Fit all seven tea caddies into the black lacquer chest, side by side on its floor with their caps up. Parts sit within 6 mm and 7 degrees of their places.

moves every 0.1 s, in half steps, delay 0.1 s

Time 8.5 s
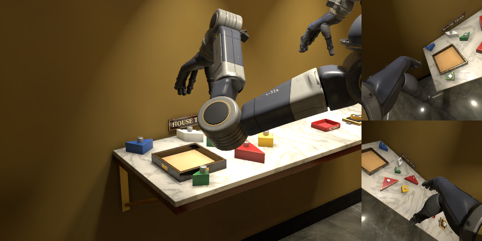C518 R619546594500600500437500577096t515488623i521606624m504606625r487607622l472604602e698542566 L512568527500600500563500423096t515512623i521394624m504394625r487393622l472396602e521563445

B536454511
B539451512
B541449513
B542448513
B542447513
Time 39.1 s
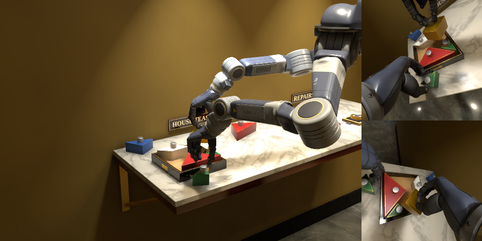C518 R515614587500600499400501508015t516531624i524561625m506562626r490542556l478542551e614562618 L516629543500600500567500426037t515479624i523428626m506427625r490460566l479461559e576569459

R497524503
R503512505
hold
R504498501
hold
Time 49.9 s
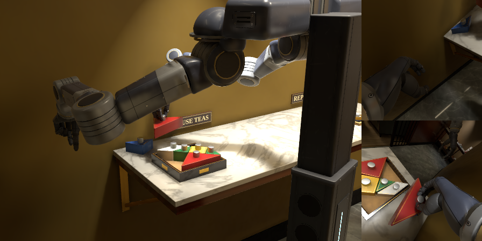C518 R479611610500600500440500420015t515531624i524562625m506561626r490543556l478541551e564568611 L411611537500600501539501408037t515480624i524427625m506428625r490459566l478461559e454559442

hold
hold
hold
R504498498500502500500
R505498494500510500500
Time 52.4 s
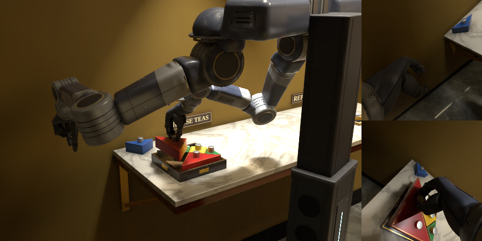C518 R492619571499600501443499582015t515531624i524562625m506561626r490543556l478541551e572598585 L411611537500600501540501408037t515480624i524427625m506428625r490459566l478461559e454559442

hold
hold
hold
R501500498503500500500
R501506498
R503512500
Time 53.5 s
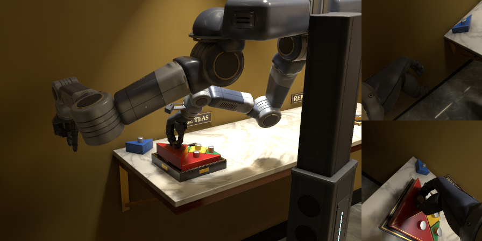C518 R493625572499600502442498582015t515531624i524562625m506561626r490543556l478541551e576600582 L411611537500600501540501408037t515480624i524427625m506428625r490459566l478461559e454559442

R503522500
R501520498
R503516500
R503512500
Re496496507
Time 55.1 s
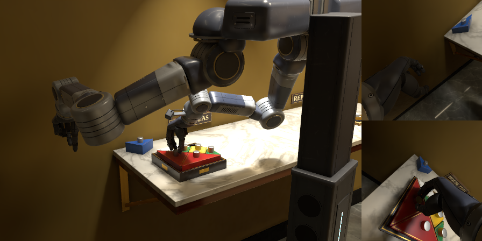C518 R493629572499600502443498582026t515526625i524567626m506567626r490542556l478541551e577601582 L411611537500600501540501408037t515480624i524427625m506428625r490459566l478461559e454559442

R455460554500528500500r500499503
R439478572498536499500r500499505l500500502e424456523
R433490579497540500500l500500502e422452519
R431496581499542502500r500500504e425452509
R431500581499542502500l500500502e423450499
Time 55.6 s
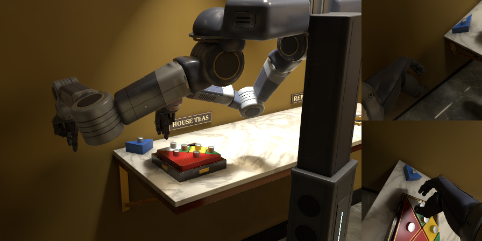C518 R479621588500600501468499595037t515521625i524573625m506573625r490540564l478539556e559591587 L411611537500600501540501408037t515480624i524427625m506428625r490459566l478461559e454559442

R431502581502540501500e422442495
R438508573502536501500l501500502
R446514567500532503500
R459522552500526503500
R473526537502520501500
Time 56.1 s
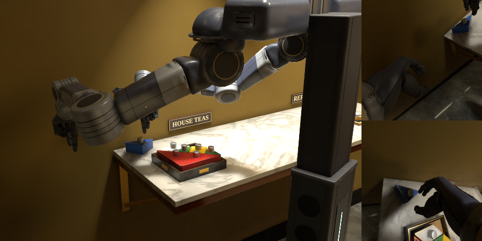C518 R460623608500600500503500600037t515521625i524573625m506573625r490540566l479539559e538576585 L411611537500600501540501408037t515480624i524427625m506428625r490459566l478461559e454559442

R487524523502512501500
R498518511
R505510504
hold
R504500501
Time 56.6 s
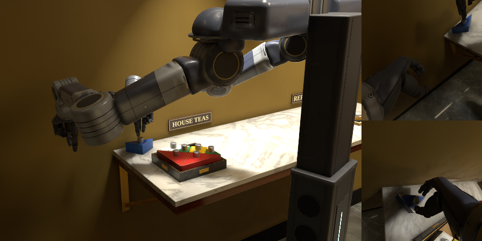C518 R456628614500600500514500599037t515521625i524573625m506573625r490540566l479539559e531570580 L411611537500600501540501408037t515480624i524427625m506428625r490459566l478461559e454559442

hold
hold
R504508498t500505500i500495500m500496500
R504518498t500506500m500495500
R504524498t500506500i500495500
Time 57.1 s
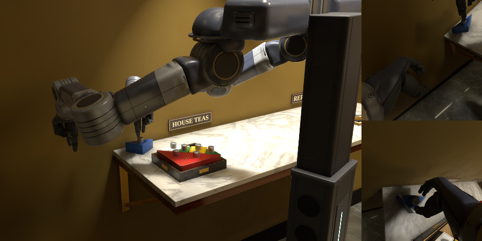C518 R455629614500600500513500599035t515522625i524572625m506572625r490540566l479539559e531570579 L411611537500600501540501408037t515480624i524427625m506428625r490459566l478461559e454559442

R504524501t500505500i500495500m500495500
R504520501t500505500i500495500m500495500
R504512498t500505500i500494500m500495500
R504504498t500505500i500494500m500495500
Rt500500499i500496500m499500500
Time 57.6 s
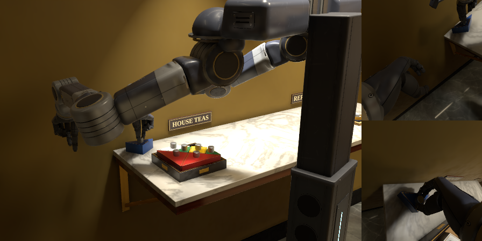C518 R455635614500600500513500599019t515530625i524564626m506564625r490540566l479539559e530570577 L411611537500600501540501408037t515480624i524427625m506428625r490459566l478461559e454559442

Rt501508498i499497499m500497499
Rt501516495i498494497m500494497r500500497l500500498
Rt502519494i498493497m500492497
Rt501514496i499494498m500494498r500500497l501500497
Ri499493498m500494497r500500497
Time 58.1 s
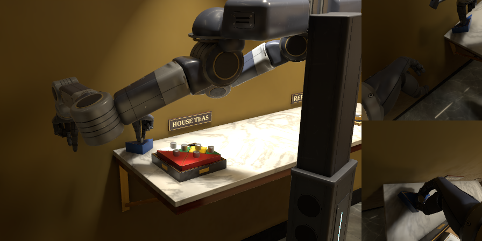C518 R455635614500600500513500599016t515532624i523562625m506563625r490540563l479539557e530570577 L411611537500600501540501408037t515480624i524427625m506428625r490459566l478461559e454559442

R507500501m500493497r500500497l501501498
Rt501514496r500500497l500500498
Rr500500497l500500498
Rt502517494i499492497m499492497l500500498
Rt502519494i499491497m499491497r500501497l500501498
R506490500l500501498
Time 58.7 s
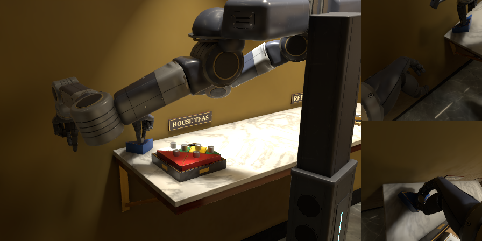C518 R456636614500600500513500599016t515532624i524562625m506563625r490540559l479540553e530570577 L411611537500600501540501408037t515480624i524427625m506428625r490459566l478461559e454559442

R506474500i498491497
R503452500m500491496r499501499l500501499
R503428500
R508422499500490500500
R521432497500472500500i498490497r500502499l500501499
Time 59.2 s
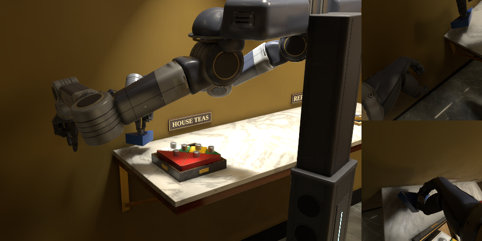C518 R456624614500600500512500599015t515532624i524562625m506563625r490541556l478541551e532570580 L411611537500600501540501408037t515480624i524427625m506428625r490459566l478461559e454559442

R532444494500460500500e556528552
R541458493500448500500
R546472490500438500500
R549484487498432499500
R549488487500430500500
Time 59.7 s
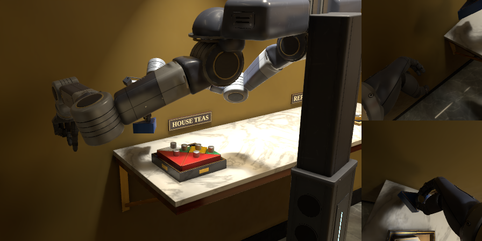C518 R465612612500600500466500594015t515532624i524562625m506563625r490543556l478542550e549579593 L411611537500600501540501408037t515480624i524427625m506428625r490459566l478461559e454559442

R547494488499430502500e588530524
R549498490500430500500e583522520
R550498491500430500500
R549498490498430499500
R549498490498430499500
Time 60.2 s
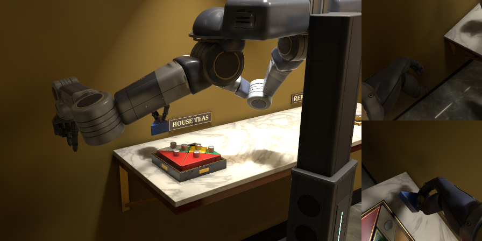C518 R479611609500600500415500553015t515532624i524562625m506563625r490543556l478542550e573588599 L411611537500600501540501408037t515480624i524427625m506428625r490459566l478461559e454559442

R548500491500430500500
R549500490500430500500e549496511
R550500491500432500500t501518494e541490514
R550500491500432500500e529486515
R549500490498430499500
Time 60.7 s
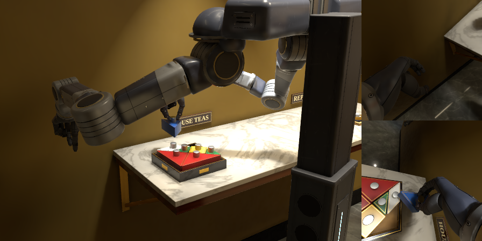C518 R491612607500600500401500490015t515532624i524562625m506563625r490543556l478542550e588588601 L411611537500600501540501408037t515480624i524427625m506428625r490459566l478461559e454559442

R549498490498428499500
R549500490500430500500
R545502491500436500500
R542504492498442499500
R538516491498458499500
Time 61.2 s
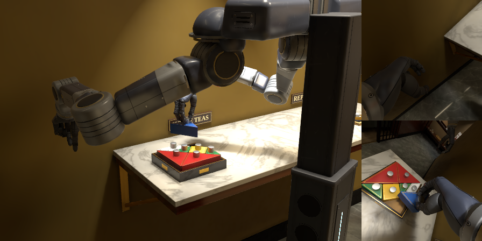C518 R504612604500600500426500432015t515532624i524562625m506563625r490543556l478542550e591585604 L411611537500600501540501408037t515480624i524427625m506428625r490459566l478461559e454559442

R534532492500480500500
R522534496500494500500
R510524498
R504514498
R501504498501500498500e500494506
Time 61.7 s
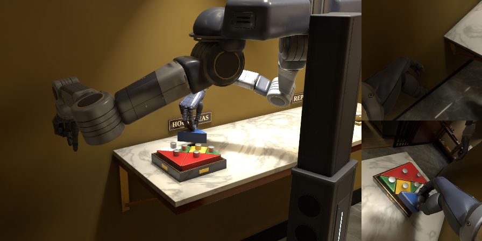C518 R510619603500600499437499422015t515532624i524562625m506563625r490543556l478542550e594587602 L411611537500600501540501408037t515480624i524427625m506428625r490459566l478461559e454559442

hold
hold
hold
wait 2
R498498499
hold
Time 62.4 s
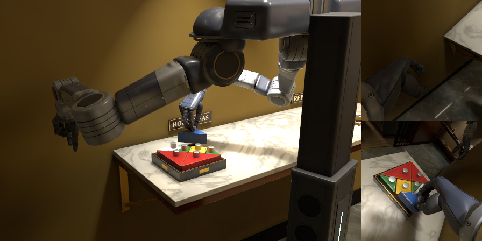C518 R509620603500600500437500422015t515532624i524562625m506563625r490543556l478542550e594586603 L411611537500600501540501408037t515480624i524427625m506428625r490459566l478461559e454559442

R501498498
hold
hold
R504502498499500502500
R504508498497500503500
R501514498t500518494
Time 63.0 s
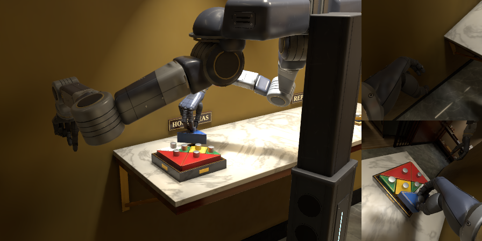C518 R509620603500600499437499422015t515532624i524562625m506563625r490543556l478542550e594586603 L411611537500600501540501408037t515480624i524427625m506428625r490459566l478461559e454559442

R501518498
R502522494
R502522491
R501522493
R501522496
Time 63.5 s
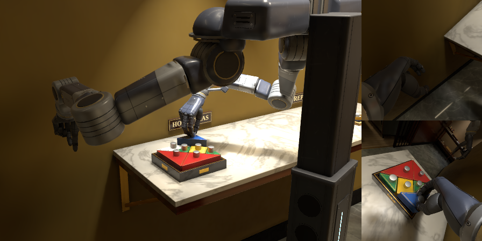C518 R509626602499600499437499422015t514532624i524562625m506563625r490543556l478542550e594589600 L411611537500600501540501408037t515480624i524427625m506428625r490459566l478461559e454559442

R503522500
R503522503
R502516501
R501510498
R503506500
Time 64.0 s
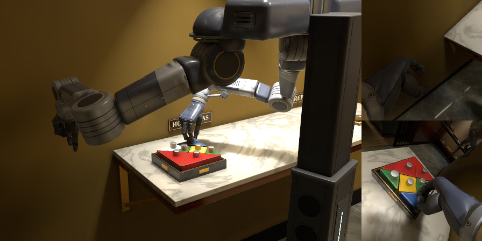C518 R509632602499600499437499422015t514532624i524562625m506563625r490543556l478542550e594590599 L411611537500600501540501408037t515480624i524427625m506428625r490459566l478461559e454559442

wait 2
Rt502514496i499492498m500493497
Rt500505499i500497499m500497499
Rt500499500i500501500m500501500
R501494498t500498500i500502500m500502500
R503482500t500497500i499503500m500503500
R503466500t500496500i500504500m500504500
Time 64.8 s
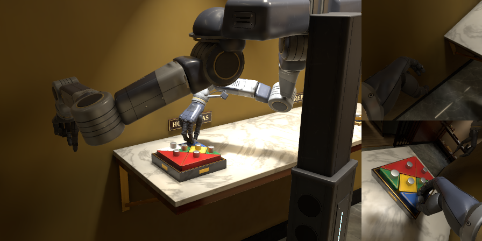C518 R509632602499600499437499422020t514530624i524564626m506565625r490543556l478542550e594590598 L411611537500600501540501408037t515480624i524427625m506428625r490459566l478461559e454559442

R507444498t501488500i500511500m500511500r500498504l500498504e501482520
R514424499t501482500i500518500m500517500r500499504l500499503e504476525
R533410502m500513500r500498507l501498506e516476522
R556406506r500499504l501499502e529478518
R584428510r500500503l500500502e550490501
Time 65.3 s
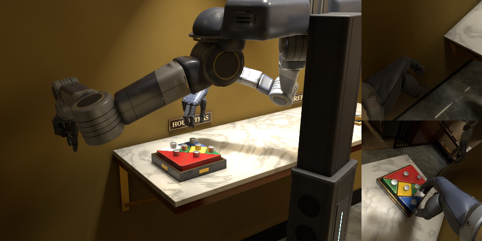C518 R514612602499600499437499422055t514512624i524582626m506582625r490541562l478540555e596586603 L411611537500600501540501408037t515480624i524427625m506428625r490459566l478461559e454559442

R606458510501500498500r500500502l500500502e567500484
R608480510r500499503e581488484
R598492509r500499503e588472487
R583498509l500500502e577470488
R566498507e562470490
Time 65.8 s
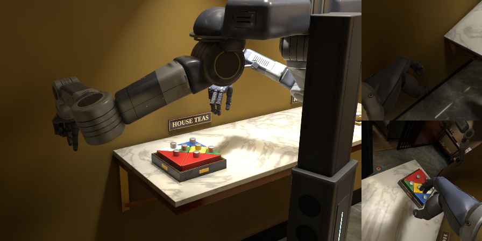C518 R540604605499600500437500422058t514510624i524583626m506583625r490540566l478540558e616582600 L411611537500600501540501408037t515480624i524427625m506428625r490459566l478461559e454559442

R544498504l501500501e539480492
R528500501e519492493
R514500499
hold
hold
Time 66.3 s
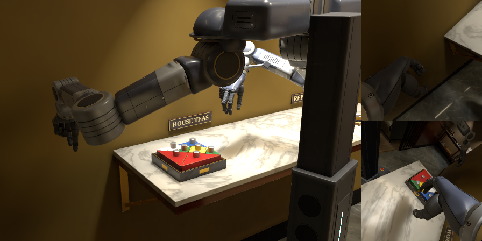C518 R549604606499600500437499422058t514510624i524583625m506583625r490540566l479540559e626579597 L411611537500600501540501408037t515480624i524427625m506428625r490459566l478461559e454559442

hold
hold
hold
hold
hold
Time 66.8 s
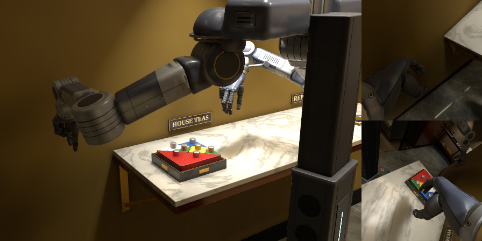C518 R549604606500600500437500422058t514510624i524583625m506583625r490540566l479540559e626578597 L411611537500600501540501408037t515480624i524427625m506428625r490459566l478461559e454559442

hold
hold
hold
hold
hold
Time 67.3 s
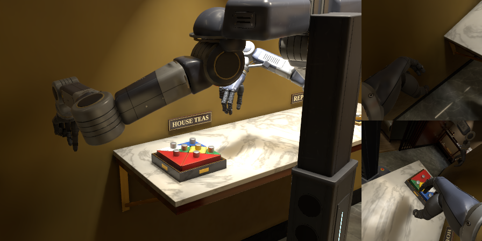C518 R549604606500600500437500422058t514510624i524583626m506583625r490540566l479540559e626578597 L411611537500600501540501408037t515480624i524427625m506428625r490459566l478461559e454559442

done
